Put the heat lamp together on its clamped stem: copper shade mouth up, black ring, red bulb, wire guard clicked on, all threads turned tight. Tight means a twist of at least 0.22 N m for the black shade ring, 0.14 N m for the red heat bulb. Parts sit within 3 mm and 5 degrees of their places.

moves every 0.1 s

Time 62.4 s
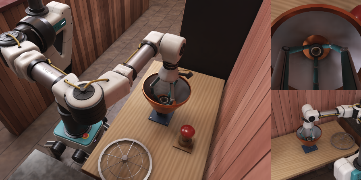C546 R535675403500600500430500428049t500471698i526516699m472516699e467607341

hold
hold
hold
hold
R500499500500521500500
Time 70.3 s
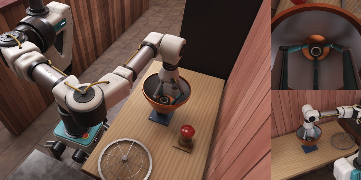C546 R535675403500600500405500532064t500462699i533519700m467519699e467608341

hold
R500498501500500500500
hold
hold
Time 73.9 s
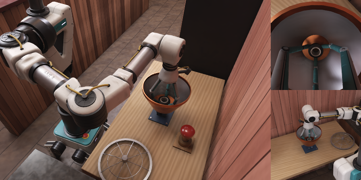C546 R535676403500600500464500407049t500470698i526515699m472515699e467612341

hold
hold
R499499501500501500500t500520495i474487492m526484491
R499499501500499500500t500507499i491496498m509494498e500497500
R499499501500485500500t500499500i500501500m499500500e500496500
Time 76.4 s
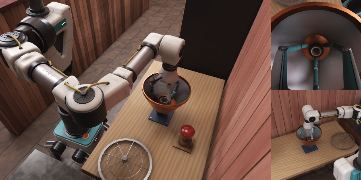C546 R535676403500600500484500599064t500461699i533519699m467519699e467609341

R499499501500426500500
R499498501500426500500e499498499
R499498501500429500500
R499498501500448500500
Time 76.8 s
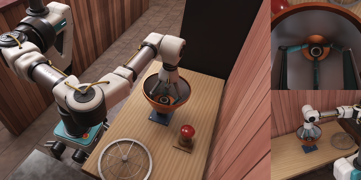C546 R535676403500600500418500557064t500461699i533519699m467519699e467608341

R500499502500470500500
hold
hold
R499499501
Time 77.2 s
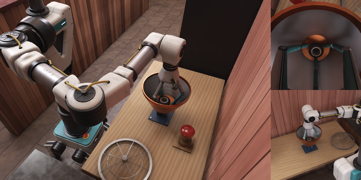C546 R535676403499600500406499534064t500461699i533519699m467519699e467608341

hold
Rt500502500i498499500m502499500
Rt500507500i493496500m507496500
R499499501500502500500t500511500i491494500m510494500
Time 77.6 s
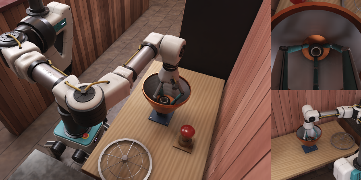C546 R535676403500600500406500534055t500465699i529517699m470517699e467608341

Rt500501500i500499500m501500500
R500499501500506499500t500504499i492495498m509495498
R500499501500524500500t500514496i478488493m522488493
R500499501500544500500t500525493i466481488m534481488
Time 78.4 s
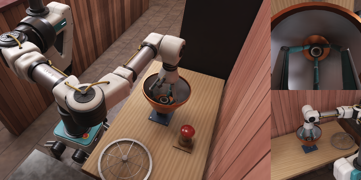C546 R535676403500600500465500594049t500470698i528515699m473516699e467609341

R500499502500572500500e500500500
R500499501500572500500
R500499501500572500500
R500499501500572500500
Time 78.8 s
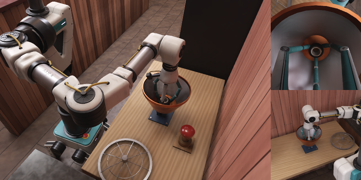C546 R535676403500600500541500591049t500470698i528514699m474516699e467609341

R500499501499573500500i464484487m532480488e500501500
R500499501499573500500
R500499501499573500500
R501499501500572500500
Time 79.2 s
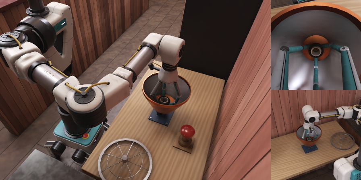C546 R534676403500600500594500534049t500470698i528514699m473516699e467609341

R501499501500572500500e500501500
R501499501500572500500
R500499501500572500500
R500499500500573500500
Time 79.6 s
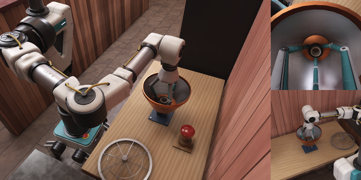C546 R535676403500600500591500458049t500469698i527515699m472515699e467610341

R500499500500573500500e499502499
R500499500500573500500
R500499500500572500500
R500499500500572500500
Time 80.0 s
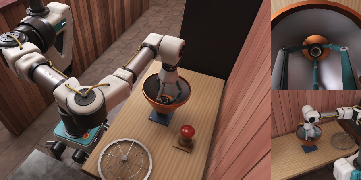C546 R535677403500600500534500406049t500469698i527515699m472515699e467611341

R500499500500572500500i465485488m534482488e500502500
R500499501500569500500
R500499501500551500500
hold
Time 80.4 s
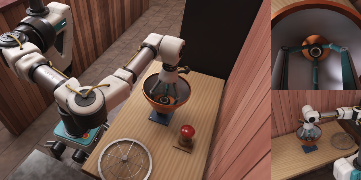C546 R535677403500600500467500406049t500470698i526515699m472515699e467612341

hold
R499499501500504500500i467483488m535483488
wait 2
R499498501500501500500t500517496i474487492m527487492
R499498501500499500500t500506499i491496498m509495498
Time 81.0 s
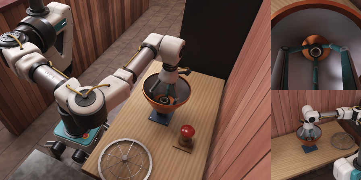C546 R535677403500600500461500408049t500469698i527515699m472515699e467612341

R499498501500485500500t500499500i500501500m499500500
R499499501500468500500t500499500i501501500m499501500
R499499501500451500500t500499500i501501500m499501500e499498499
R499499501500439500500t500498500i502501500m499502500
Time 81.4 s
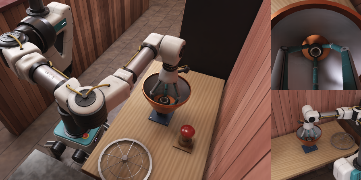C546 R535676403500600500486500401054t500467698i528517699m470516699e467612341

R500499501500431500500t500497500i503501500m498502500
R500499501500427500500e499497499
R500499501500426500500i503501500m498501500
R499499501500426499500t500499500i502501500m499501500
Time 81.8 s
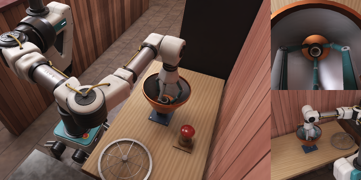C546 R535677403500600500559500419060t500464698i531518699m468518699e467610341

R499499501500425500500t500498501m499501500
R499499501500425500500e499498499
R500498501500425500500i501501500
R500498502500425500500i501501501
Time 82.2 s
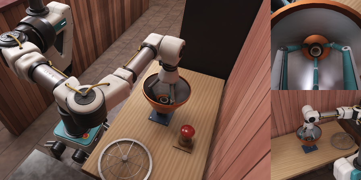C546 R535677403500600500599500488063t500462699i532518699m467518699e467610341

R499499501500425500500
R499499501500426500500e500498499
R499499501500426500500
R499499501500426500500
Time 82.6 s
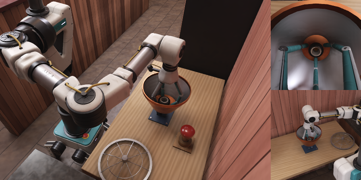C546 R535676403500600500577500564064t500462699i533519700m467518699e467609341

R499499502500425500500e500498500
R499499502500425500500
R500499502500425500500
R500499502500425500500
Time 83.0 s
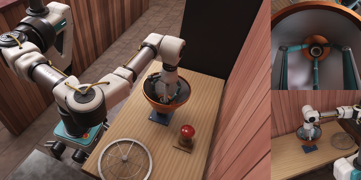C546 R535676403500600500506500600064t500462699i533519700m467518699e467609341

R500499501500425500500e499498499
R499499501500425499500
R499499501500425499500
R499499501500429499500
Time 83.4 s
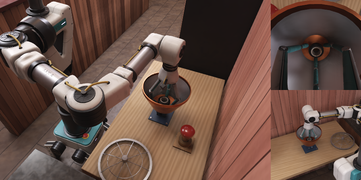C546 R535677403500600500431500572064t500462699i533519700m467518699e467608341

R499499501500448500500
hold
hold
hold
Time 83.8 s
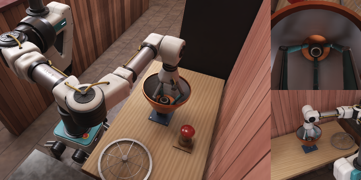C546 R535677403500600500407500536064t500462699i533519700m467518699e467609341

hold
hold
Rt500502501i497498500m502499501
R500499501500501500500t500508501i492496500m507497501
R500499501500502500500t500502500i499499500m501500500
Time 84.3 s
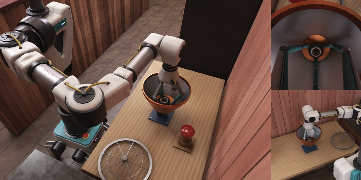C546 R535677403500600500406500535058t500465700i530518700m469517700e467609341

R500499501500506500500t500508498i489494498m511494498
R499499502499523500500t500517495i478487493m523487493e500498500
R499499502499543500500t500527492i465480487m535480487
R499499501499559500500t500527492i464480486m535479486
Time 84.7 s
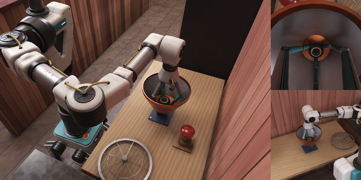C546 R535677403500600500415500553050t500469698i528515699m473516699e467608341

R499498501500566500500m534479487e499500499
R499498501500569500500
R499497501500570500500
R500497501500571500500
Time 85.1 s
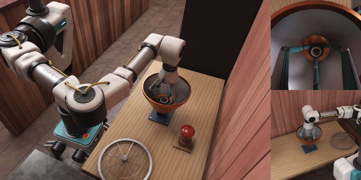C546 R535677403500600500473500596049t500470698i527515699m473516699e467609341

R500496501499571500500e500500500
R500496502499571500500e500498500
R500495502499570500500
R500495502500570500500
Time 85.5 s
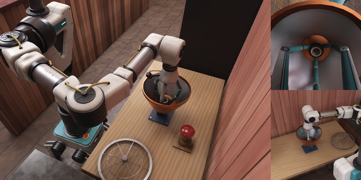C546 R535677403500600500547500588049t500470698i528515699m474516699e467609341

R500494501500570500500i463482486m532479487
R500494501500571500500e500500500
R500494501499571500500e500498500
R500494501499571500500e500498500
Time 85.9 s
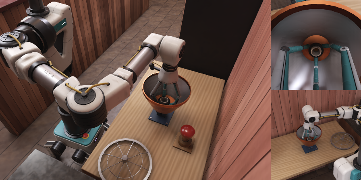C546 R534677403500600500595500530049t500469698i528515699m474516699e467609341

R500494501499570500500e500499500
R500494501500570500500
R501495501500568500500
R501495501500557500500
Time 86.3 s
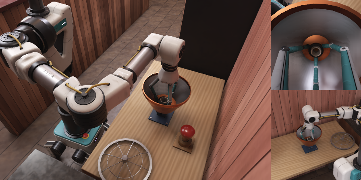C546 R534677403500600500590501456049t500469698i528515699m474516699e467610341

R501495501499543500500
R500495501499532500500
R500495500500527500500e500497500
R500495500500525500500
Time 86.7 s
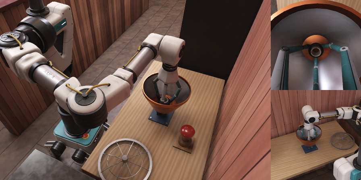C546 R534677403500600500564500423049t500469698i527515699m473516699e467611341

R500495500500524500500
R500495500500524500500
R500495500500524500500i464483487m532479487
R500495500500524500500
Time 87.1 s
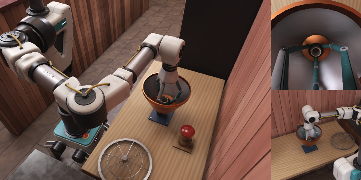C546 R534677403500600500542500409049t500469698i528515699m474516699e467610341

R500495500500524500500
R501495500500524500500
R501495500500524500500i461487487m530474487
R500495500500520500500
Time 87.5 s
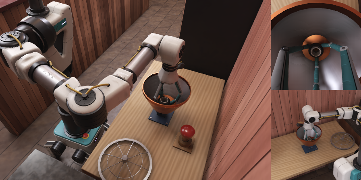C546 R535677403500600500518500402049t500469698i529512699m475518699e467611341

R500495500500515500500i461490487m529472487
R499499501500494500500
Ri460493487m527469487
hold
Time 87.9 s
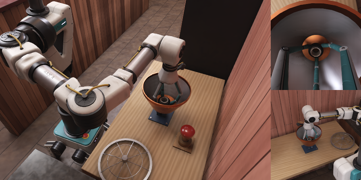C546 R535677403500600501515501401049t500470698i528513699m474518699e467611341

hold
hold
R498496501500501500500
R498493501500502500500
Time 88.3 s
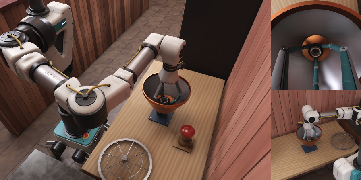C546 R535677403500600500518500402049t500470698i526514699m473517699e467611341

R498493501500504500500
R498493501500506500500i462491487m530470486
R497493501500509499500
R498493501500511499500
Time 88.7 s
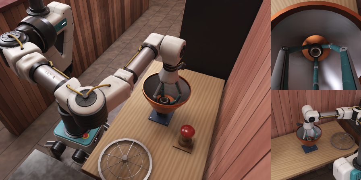C546 R535677403500600501512501401049t500470698i526514699m472517700e467611341

R498498501500499500500
hold
Ri462491487m529469486
hold
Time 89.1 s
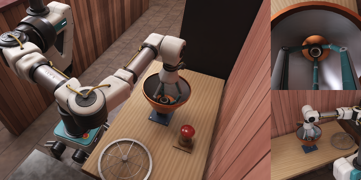C546 R535677403500600501515501401049t500469698i525515699m472516699e467612341

hold
hold
R498496501500502500500t500526493i465490488
R498495501500503500500
R498495501500504500500
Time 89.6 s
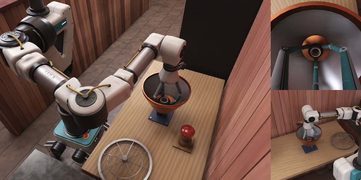C546 R535677403499600501514501401049t500469698i525515699m472516700e467612341

R497495501500504500500
R497495501500504500500
R498495502500504500500
hold
